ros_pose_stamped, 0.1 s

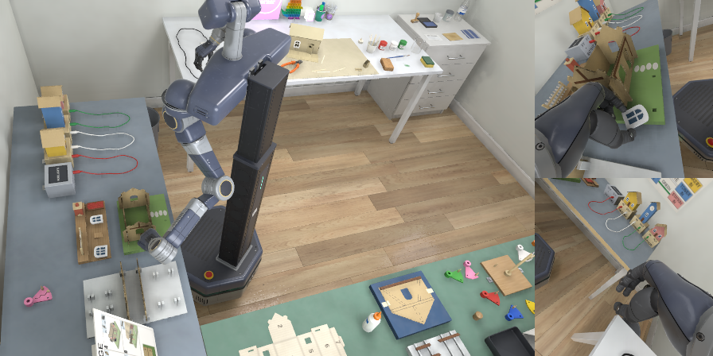R 408 -456 937, 1 6 -100, 44 89 6, 17, tips 15 31 124, 24 63 126, 6 63 125, -10 40 66, -21 40 59. L 36 423 776, 0 -25 -97, -95 29 -8, 20, tips 15 -23 125, 15 -71 126, 6 -44 68, -10 -41 60, -21 -40 54. Base. Camera -506 1072 2147, 19 -65 -74, -88 -45 17
right_pose: {position: {x: 0.4083, y: -0.4556, z: 0.9372}, orientation: {x: -0.228, y: -0.973, z: -0.031, w: 0.003}}
right_gripper: {position: 0.0166}
right_thumb: {thumb_x: 0.0146, thumb_y: 0.0310, thumb_z: 0.1244}
right_index: {index_x: 0.0238, index_y: 0.0627, index_z: 0.1258}
right_middle: {middle_x: 0.0064, middle_y: 0.0626, middle_z: 0.1251}
right_ring: {ring_x: -0.0096, ring_y: 0.0404, ring_z: 0.0658}
right_little: {little_x: -0.0209, little_y: 0.0395, little_z: 0.0589}
left_pose: {position: {x: 0.0365, y: 0.4234, z: 0.7757}, orientation: {x: 0.585, y: -0.801, z: 0.102, w: 0.072}}
left_gripper: {position: 0.0199}
left_thumb: {thumb_x: 0.0152, thumb_y: -0.0226, thumb_z: 0.1249}
left_index: {index_x: 0.0150, index_y: -0.0710, index_z: 0.1255}
left_middle: {middle_x: 0.0063, middle_y: -0.0440, middle_z: 0.0682}
left_ring: {ring_x: -0.0103, ring_y: -0.0414, ring_z: 0.0604}
left_little: {little_x: -0.0213, little_y: -0.0402, little_z: 0.0544}
base: {forward: 0.0000, left: 0.0000, turn_left: 0.000}

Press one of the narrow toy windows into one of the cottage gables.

right_pose: {position: {x: 0.4083, y: -0.4555, z: 0.9373}, orientation: {x: -0.228, y: -0.973, z: -0.030, w: 0.003}}
right_gripper: {position: 0.0169}
right_thumb: {thumb_x: 0.0145, thumb_y: 0.0307, thumb_z: 0.1245}
right_index: {index_x: 0.0238, index_y: 0.0631, index_z: 0.1258}
right_middle: {middle_x: 0.0063, middle_y: 0.0626, middle_z: 0.1251}
right_ring: {ring_x: -0.0096, ring_y: 0.0405, ring_z: 0.0654}
right_little: {little_x: -0.0215, little_y: 0.0396, little_z: 0.0584}
left_pose: {position: {x: 0.0332, y: 0.4110, z: 0.7758}, orientation: {x: 0.557, y: -0.821, z: 0.103, w: 0.078}}
left_gripper: {position: 0.0050}
left_thumb: {thumb_x: 0.0157, thumb_y: -0.0278, thumb_z: 0.1242}
left_index: {index_x: 0.0154, index_y: -0.0660, index_z: 0.1247}
left_middle: {middle_x: 0.0063, middle_y: -0.0441, middle_z: 0.0684}
left_ring: {ring_x: -0.0105, ring_y: -0.0416, ring_z: 0.0604}
left_little: {little_x: -0.0215, little_y: -0.0401, little_z: 0.0541}
base: {forward: 0.0000, left: -0.0001, turn_left: 0.000}
